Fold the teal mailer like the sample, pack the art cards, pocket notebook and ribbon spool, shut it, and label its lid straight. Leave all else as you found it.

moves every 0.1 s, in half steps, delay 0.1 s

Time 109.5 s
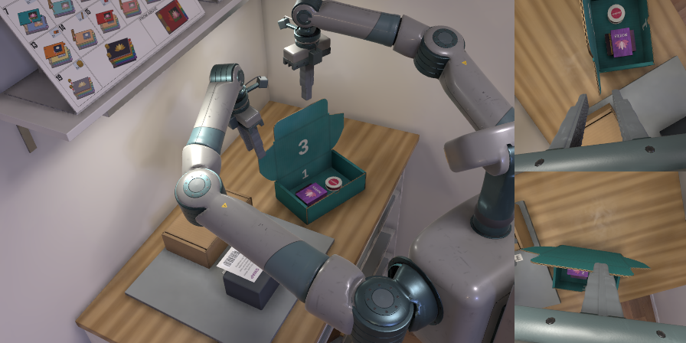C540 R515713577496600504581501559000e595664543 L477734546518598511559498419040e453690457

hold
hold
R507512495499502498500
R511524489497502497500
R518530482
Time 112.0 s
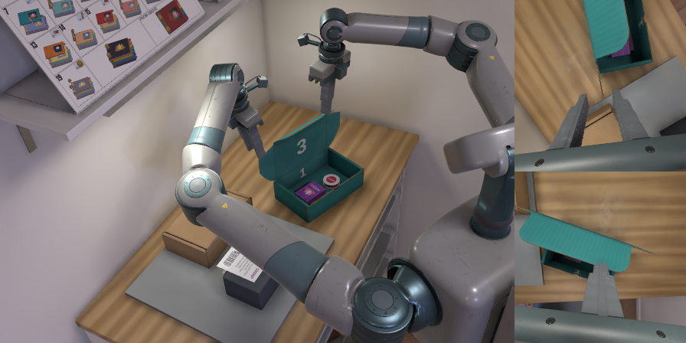C540 R529720570491599504559503581000e618667551 L477734546518598510559498419040e454690457

R557508578503380512500
R551520574503382512500 L501498497
R550526572503386512500
R542544563503394512500
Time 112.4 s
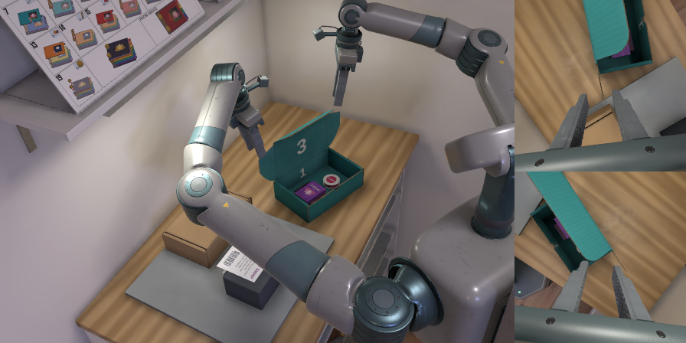C540 R538720583484599495497504600040e626675555 L478734546518598510559498419040e454691457

R533572549504414509500e495554513
R521582530502438506500
R511562515502464504500
hold
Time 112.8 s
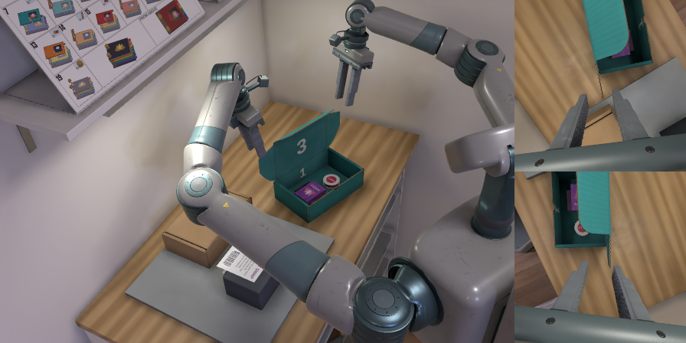C540 R544730592483598487448502586040e627684557 L478734546518598510559498419040e454691457

hold
hold
hold
hold
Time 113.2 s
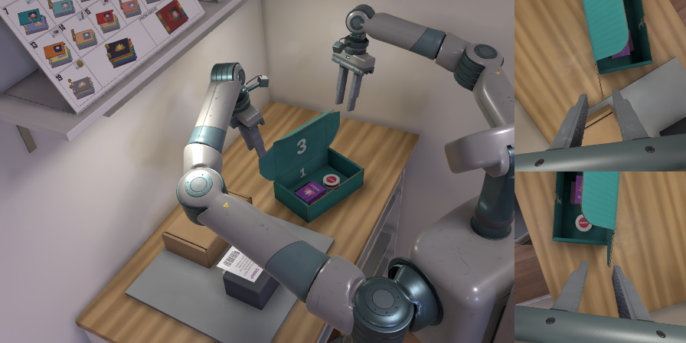C540 R545734593483598486442502581040e627686558 L478734546518598510559498419040e454691457

R489514505505492502500 L506514493504494505500
R477532512509486505500 L513532490509488507500
R471560508509488505500 L517560493509488507500
R473578498506492504486 L516580502506492504486e489542494
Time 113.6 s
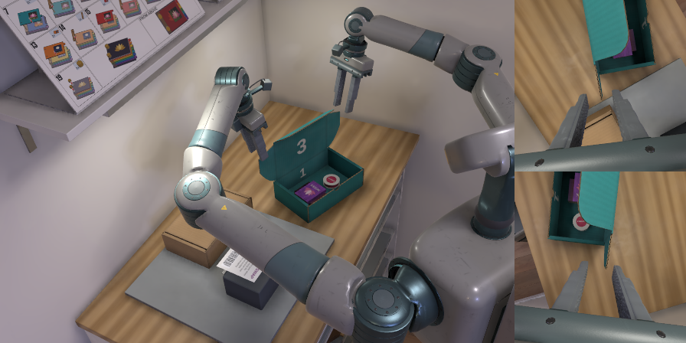C540 R543737594482598488439499579040e626687558 L479737545515598514562501421040e453692456

R480578493 L516578506
R489562494501498502473 L512562508500498500473
R495536493 L508536503
R498518494500500500500
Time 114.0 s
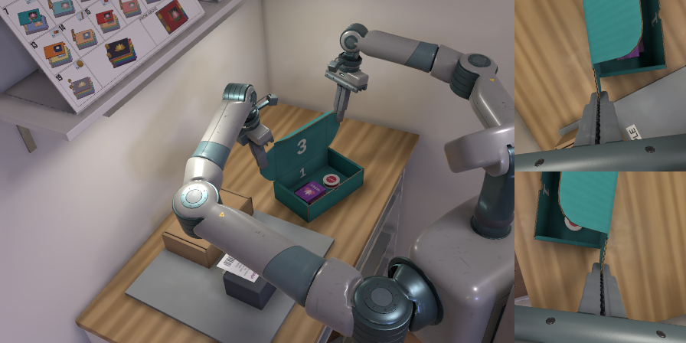C540 R539748594481598489437496577002e625694559 L481747546514598516564503423002e451697455

R496518495
R496518495497504499500 L503520501499496498500
R502520488497526499500 L509520496498474496500
R506520478498554501500e541504505 L519520488500446496500
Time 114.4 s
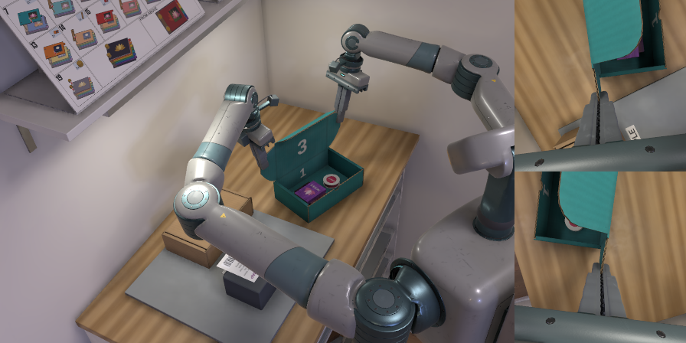C540 R540748594481598490438496578002e625694559 L481747546513598516565504424002e451698455

R508520468496582502500e556500505 L528520484500420496500
R509520459496600502500e564496502 L538520482500402496500
R505520455494610500500e546492500 L543520484500392494500
R499518451492614501500e528490499 L547518489500386494500
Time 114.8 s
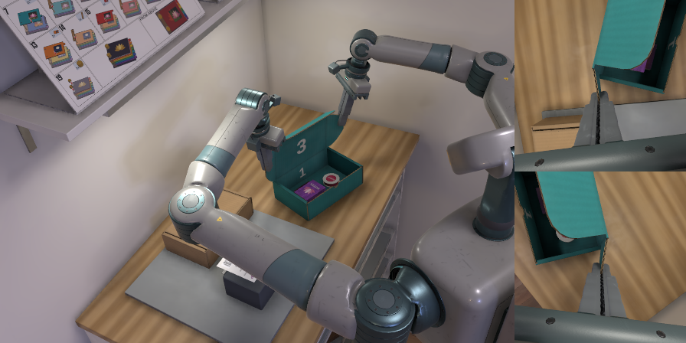C540 R541748590476597500477495597002e634693559 L485748544505597523591505458002e449697452

R494518450492614501500e510486498 L549518493499386492500
R490518450493612505500e499486498 L549518499501388493500
R486518452495610509500e488486498 L550518501507390495500
R488522451501604519500 L550524501517398499500e536512545
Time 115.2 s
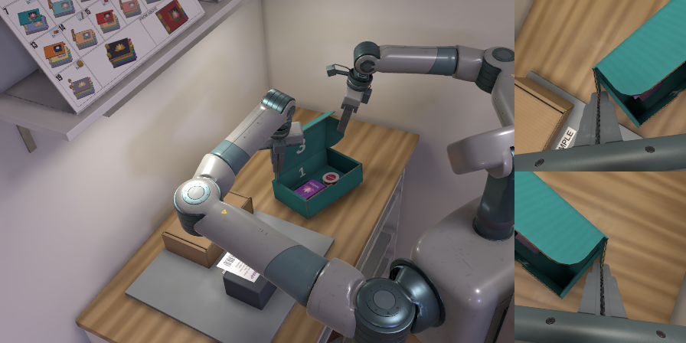C540 R541749583477596514539496592002e640690559 L492748543492596525598503520002e451695455

R492528449510596528500e508522503 L550528496528404505500e536520544
R500536452523576538500e528552505 L547536489541426515500
R510544457535550546500 L541544479552452526500
R520550465545520546500 L531550472555482538500
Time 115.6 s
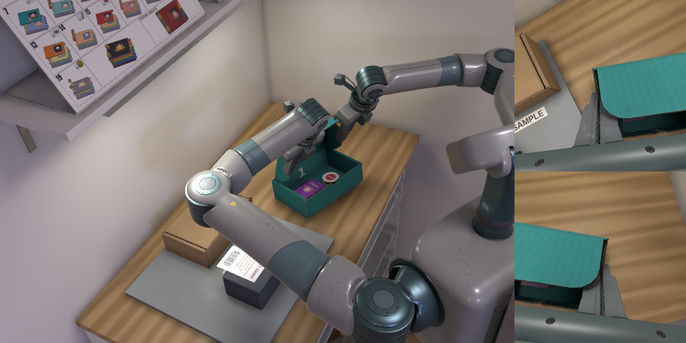C540 R539752576472590535578500563002e642691559 L499752543472590534576500564002e456696461

R523552473553498543500 L522552469552504546500
R522542480546490533500 L513542473540512539500
R515524485530492520500 L509526481
R506508489515496509514 L504510488512504512500
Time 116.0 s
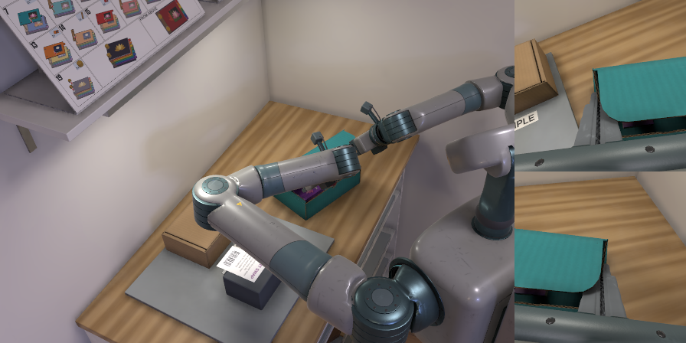C540 R543760572454568556578501562002e653705559 L502760539454569556577500564002e458702464

R501500493
L500500496
hold
R511502485
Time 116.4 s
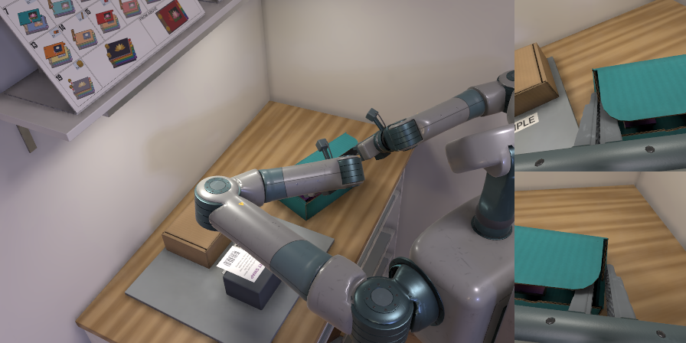C540 R543761571452565559578501563016e656708558 L503760538452565558577501563002e459703464

R528512462
R548514449e530510494
R562510450e544504490
R574500475
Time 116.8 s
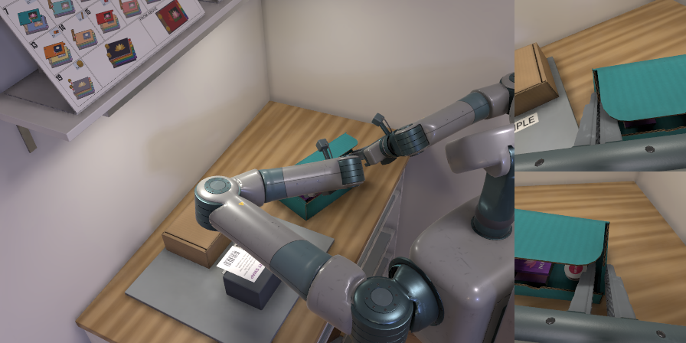C540 R548762566452565559578501563016e658709558 L503760538452565558577501563002e459703465

R586488509
R577466533500486489500
R543436536500462474500
R508408529500440459500
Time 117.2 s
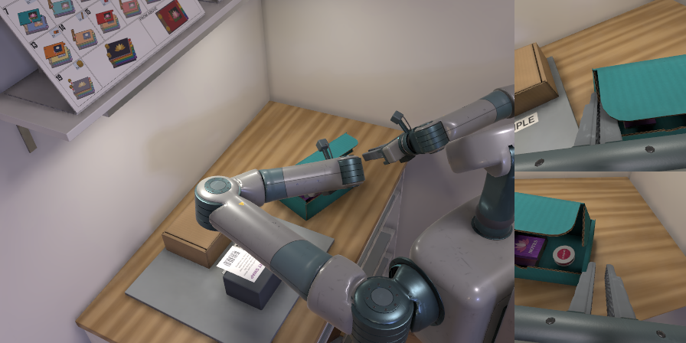C540 R560760567451566557575498566016e672708554 L503760538452565558577501563002e459703464

R485394521501428452500
R475386519501422450500
R464386508501416445500e445392503
R451388497500410444534e407394511
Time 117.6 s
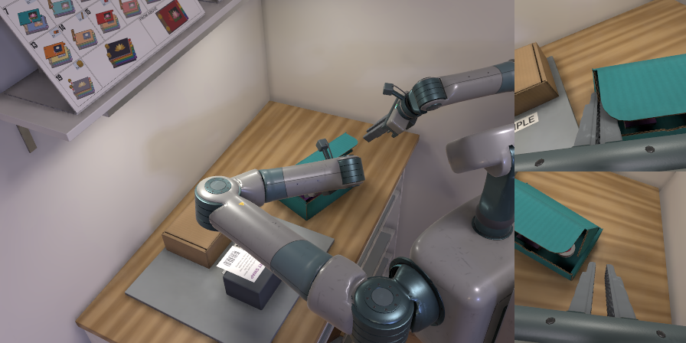C540 R559745572453579539543482589016e676693552 L503760538452566558577501563002e459703464

R429410469500406439500e364402518
R407442444500404439500e326418519
R396474422500404437500
R392496413502404438500
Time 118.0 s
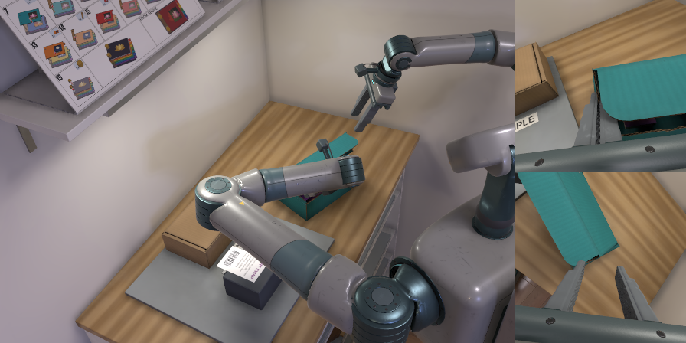C540 R548732568467593518487477596050e659677554 L503760538452566558577501563002e459703464

R390506409502418447500
R391510411502436458500e307478479 L501498497502500499500
R418508433500460474500e359486479
R450504458501478487500
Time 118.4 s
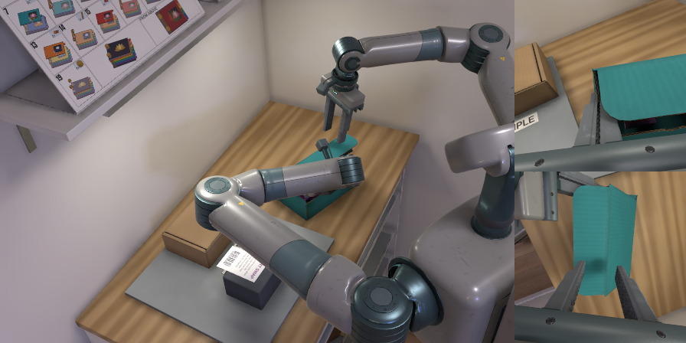C540 R530733555490599508442487581050e626670553 L503761538452566558577501563002e459703465

L501498497
hold
hold
hold
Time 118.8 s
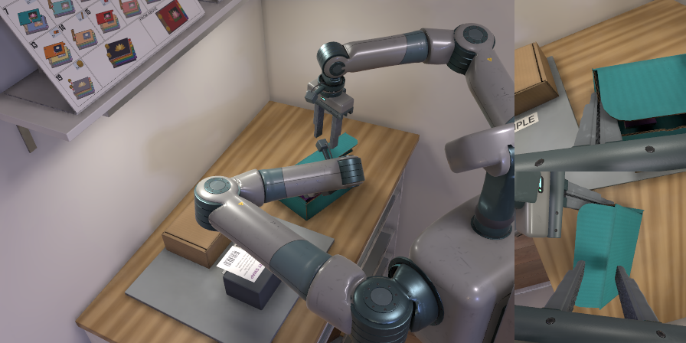C540 R526733552493599508437489577050e616669551 L503760538452566558577500563002e459703465

hold
hold
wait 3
R507528491
R512554486500498500500
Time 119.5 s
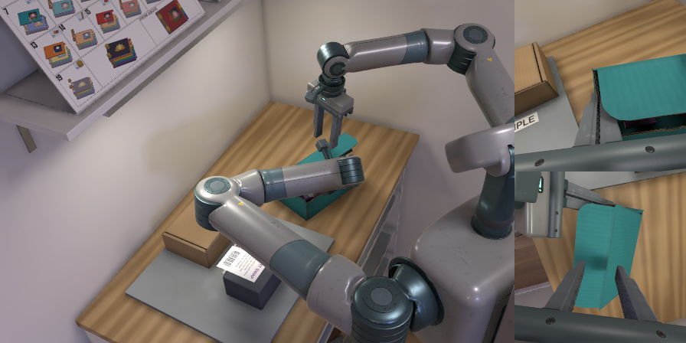C540 R526733552493599508437489577050e616669551 L503760538452566558577500563002e459703464

R510562487
R506550493 L499498498502500499514
hold
R501514497
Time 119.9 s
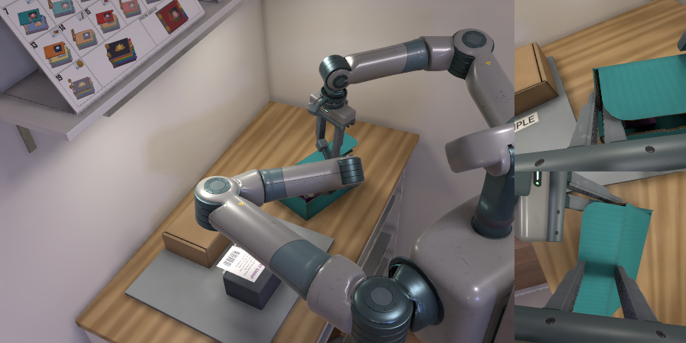C540 R528742550493599508436489576050e617673553 L503761538452566558577500563016e459703464

hold
R501506497 L504496494
L521504474e504502505
L538510451499500498500e514506514
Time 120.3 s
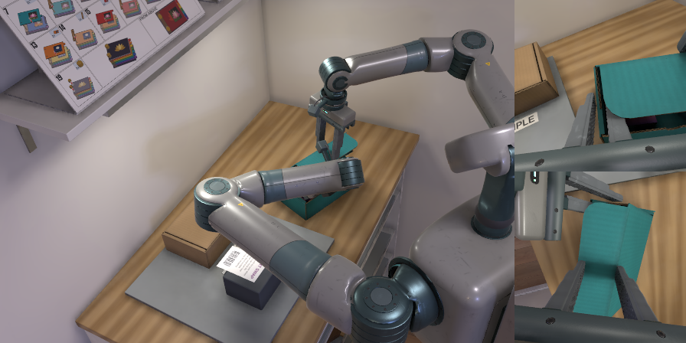C540 R527742550493599508436489576050e617674553 L503761537452565559577500563016e459703464

Re498504501 L539512434e512496512
L526506426e503490503
L489496418e473486472
L456484421496504502500e442480440
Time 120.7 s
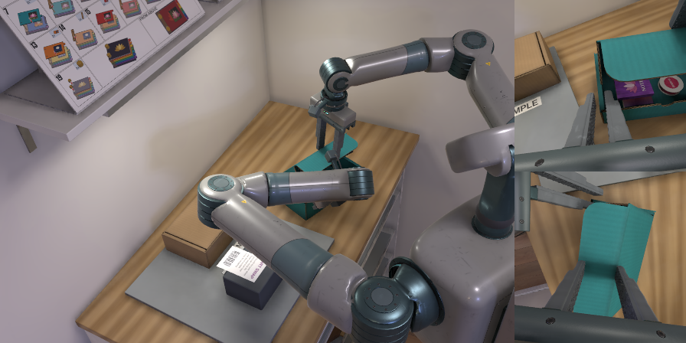C540 R528743550493599508436489576050e617674553 L508762528452565559577500563016e460703466

L437480453482532508500e420456403
L437478494468562516500e411432381
L444484526457584520500e420424377
L452486540453592522500e439428391
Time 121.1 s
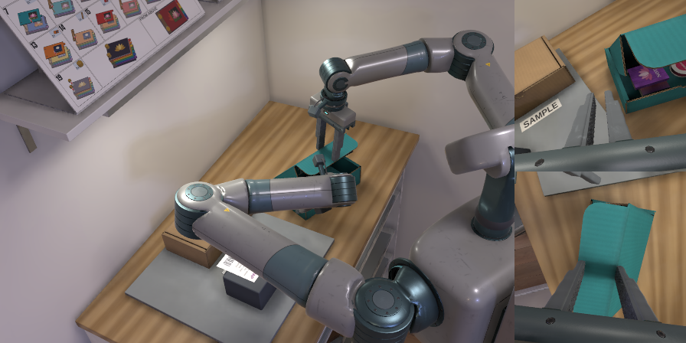C540 R527743550493599508436489576050e617674553 L499760521461570560588510546016e450697454

L458490546455592521500e459432413
L462492549457590520500e480442443
L464494550458586520500
L468496548460584519500
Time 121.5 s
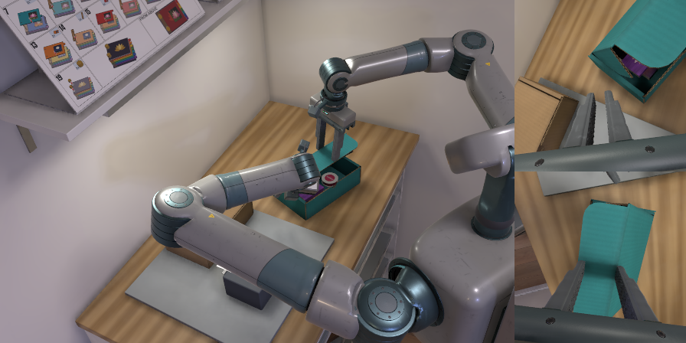C540 R527743550493599508436489576050e617674553 L492759529481582555596527494016e443685439

L467496546460582519500
L467496544462582518500
L465496545465584521500
L465496547474590520500
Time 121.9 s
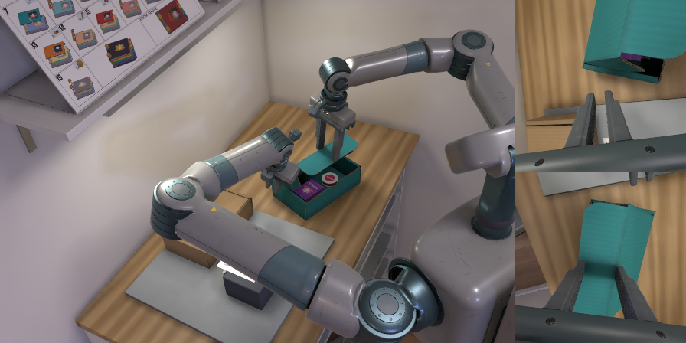C540 R527743550493599508436489576050e617674553 L486759536493591541580529448016e444680439

L464496550480594519500
L464496554485598517500e520526542
L463496557492602516500e518540542
L469498561496606517500e518566549
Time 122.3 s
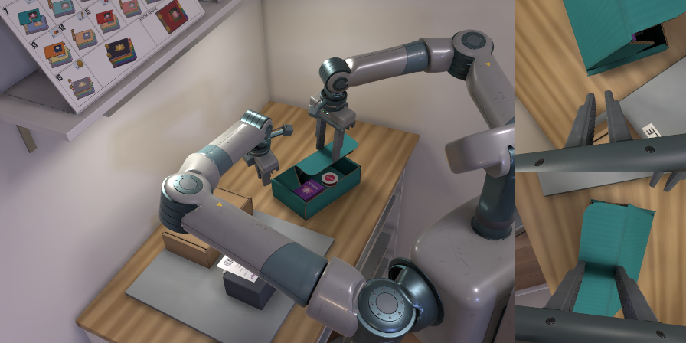C540 R527743550493599508436489576050e617674553 L480759545502595530540527412016e447682445

L479508563498610516500e527578560
L492520564500614515500e541572572
L517532560498620516500
L541542557498620516540
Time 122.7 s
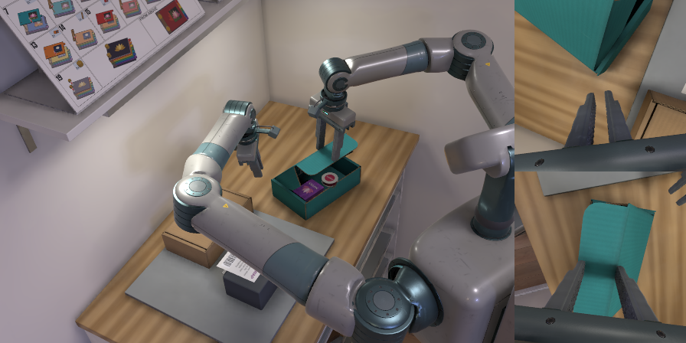C540 R527743550493599508436489576050e617674553 L477760555512596524481526405016e451691454

L560552555499610513540
L573560556500590511540
L582568561501558508540e595548588
L585566558502530504540e590542575
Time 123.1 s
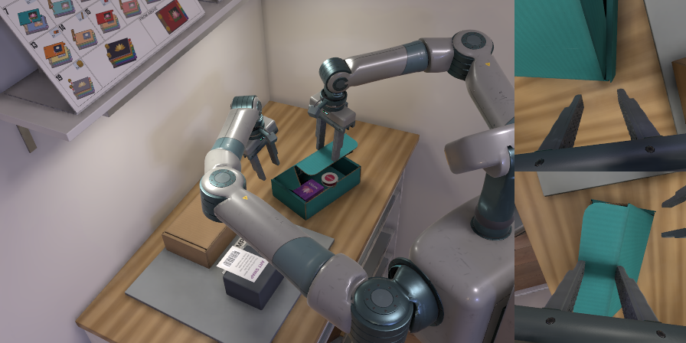C540 R527743550493599508436489576050e617674553 L486768564516598514431522431056e463700468

L574550532501510502540
L556532505501502502513
L533512491
L516504491
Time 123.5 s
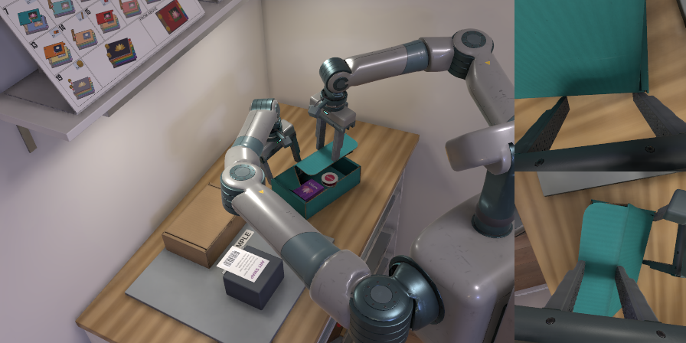C540 R527743550492599508436489576050e617673553 L497776569516598513425521437104e473705476

hold
hold
R501508502514500512500
R502518506526500521500
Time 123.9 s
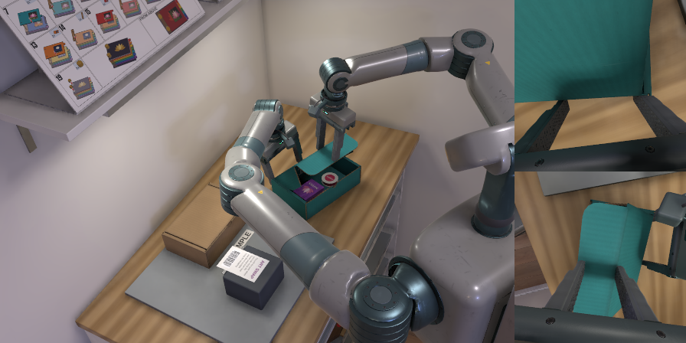C540 R527743550493599508436489576050e617673553 L497777569515598513425520437104e472704476

R499532507530500524500
R496544510524500520500
R487552516502500504500
R483552520484500487500
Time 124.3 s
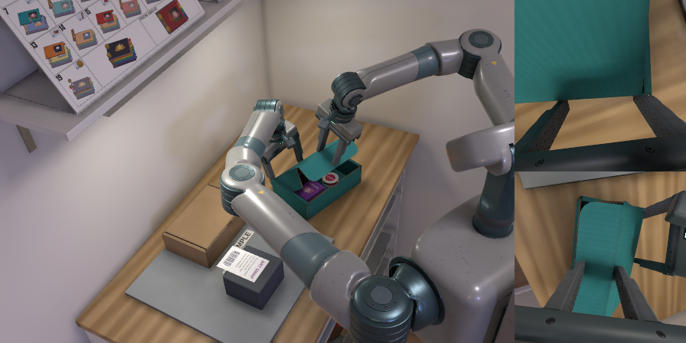C540 R527748551481596522439471574051e622674555 L498777569515598513425520437104e473705476

R482552518474500480500
R486550514477500481500
R495546504491500493500
R501546497506500504500e499520503
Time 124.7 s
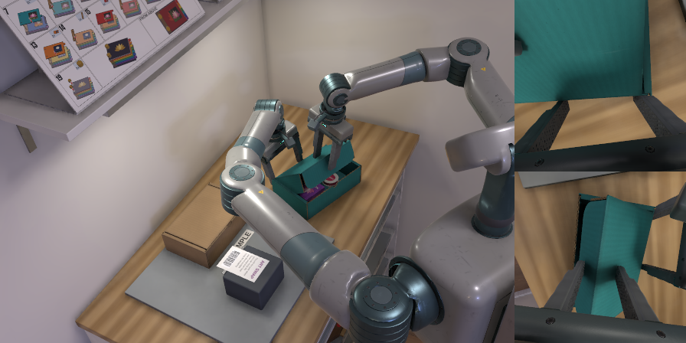C540 R525755554490599511437485576051e617680555 L498777569515598513425520437104e473704476

R507546491520502516500
R512544486526502521500
R519540477514500512500
R524534470496500500506
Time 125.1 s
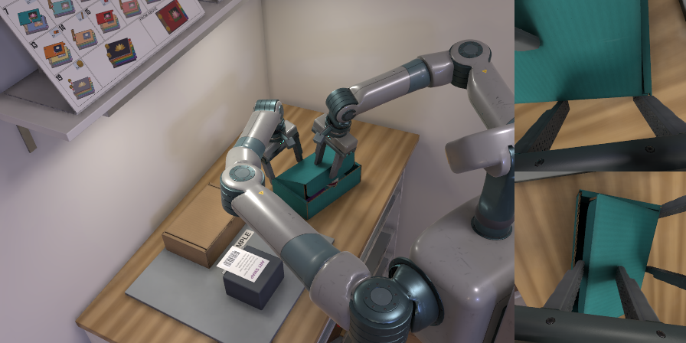C540 R526762553483596521439473574052e619682556 L498777569515598513425520437104e473705476

R523532471480500484500
R518530475471500477510
R510530483470500476500
R506528489474500479500
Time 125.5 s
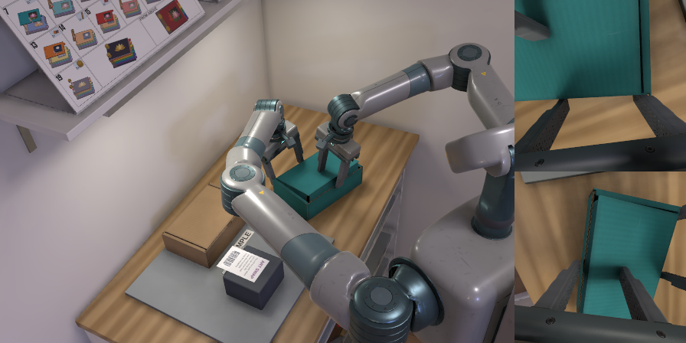C540 R529767549489599512437484576065e619685557 L498777569515598513425520437104e473705476

R503520492
hold
R502504495
Re493500499
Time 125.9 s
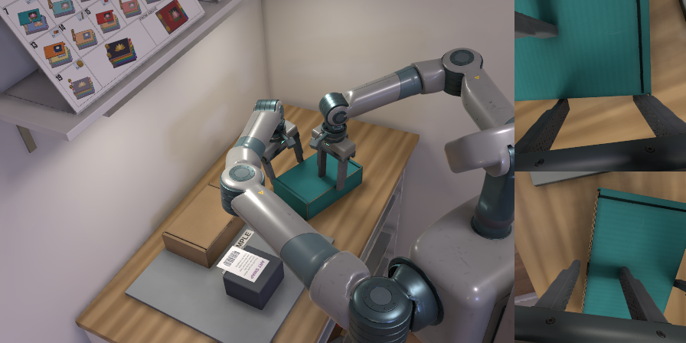C540 R530770549496600504436495577065e615688556 L498777569515598513425520437104e473705476

hold
hold
hold
R505462502
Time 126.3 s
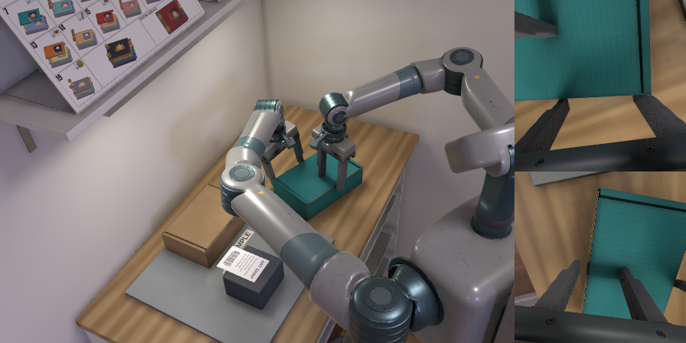C540 R530770549496600504436495577065e615687556 L498777569515598513425520437104e473705476

R507424512 L496494495
R500396537501500502500 L478460488
R492396560503500501460e502456490 L457422479502498499500e476458480
R483406579503502501460e489464489 L440392465497486499500e468438470
